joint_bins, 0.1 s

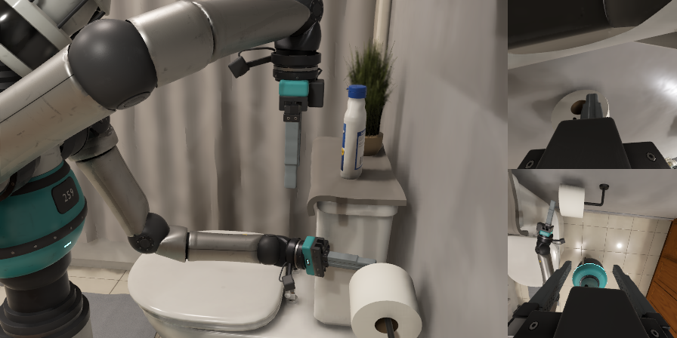R joints 122 7 -103 62 -58 98 -126, 447 14 500, 0 0 -100, 0 -100 0, 80. L joints 16 7 9 68 -68 31 147, 603 198 230, 95 -31 9, -16 -21 96, 0. Torso joints 47. Camera 478 -643 742, -13 93 -35, 99 14 0

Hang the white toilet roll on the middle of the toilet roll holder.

128 128 128 128 128 128 128 255 128 127 127 128 128 127 128 10 128
